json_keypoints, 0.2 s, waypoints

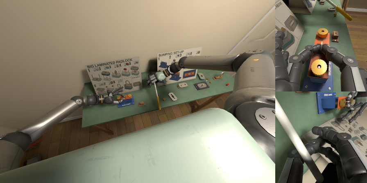R 525 -237 982, 4 79 -62, 3 62 79, 0, tips 0 0 141, 23 -8 141, 0 10 148, -23 -6 141. L 482 -5 953, 3 -94 -34, -100 -2 -4, 0, tips 0 8 144, 23 -78 146, 0 -5 146, -23 -78 145. Base. Head -16 58. Camera 122 -20 1600, 50 -15 -85, -28 -96 0
{"right": {"points": [520.8, -331.3, 1055.8, 525.1, -243.2, 973.8, 525.6, -230.9, 989.6], "thumb": [0.0, 0.1, 140.9], "index": [23.0, -7.7, 141.5], "middle": [0.0, 10.3, 148.1], "ring": [-23.0, -5.6, 141.0]}, "left": {"points": [478.9, 107.5, 994.1, 472.4, -5.3, 952.5, 492.4, -4.9, 953.2], "thumb": [0.0, 8.1, 144.0], "index": [23.0, -77.6, 145.7], "middle": [0.0, -5.4, 146.4], "ring": [-23.0, -78.1, 145.3]}, "base": [0.0, 0.0, 0.000], "head": [-0.286, 1.021]}

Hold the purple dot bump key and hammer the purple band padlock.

{"right": {"points": [529.0, -324.3, 1061.2, 532.3, -247.0, 968.9, 533.0, -232.8, 983.0], "thumb": [0.0, 12.9, 132.9], "index": [23.0, -7.4, 140.6], "middle": [0.0, -8.7, 140.1], "ring": [-23.0, -5.4, 141.0]}, "left": {"points": [478.3, 107.7, 994.2, 471.8, -5.1, 952.6, 491.8, -4.8, 953.4], "thumb": [0.0, 0.7, 140.5], "index": [23.0, -77.3, 145.9], "middle": [0.0, 12.1, 137.4], "ring": [-23.0, -77.8, 145.5]}, "head": [-0.284, 1.019]}
